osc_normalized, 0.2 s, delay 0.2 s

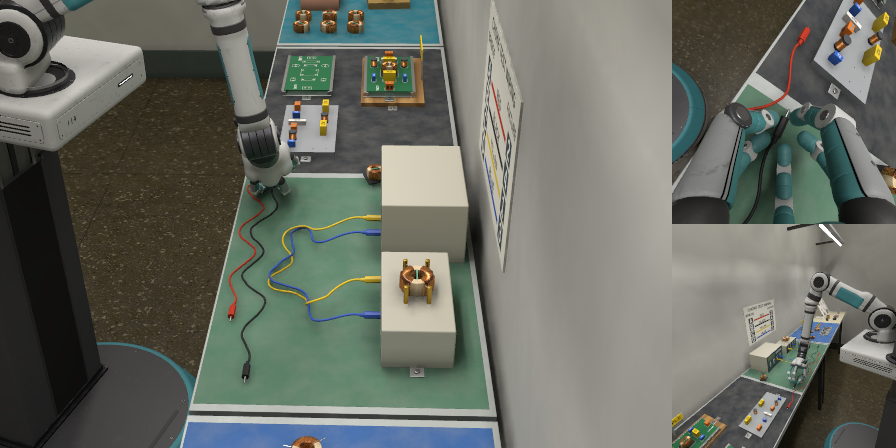R 407 274 32, -22 66 -72, 97 9 -21, 32, tips 0 -23 147, 23 -7 147, 14 19 147, -14 20 147, -23 -8 147. Base. Camera 1148 -1272 1037, -30 78 -55, 94 35 -1

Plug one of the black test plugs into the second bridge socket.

[0.002, 0.000, -0.012, 0.000, 0.000, 0.000, 0.79, 0.000, 0.015, 0.000, -0.030, 0.009, 0.005, -0.014, -0.020, 0.005, 0.009, -0.008, 0.001, 0.020, 0.011, 0.001, 0.000, 0.000, 0.000]
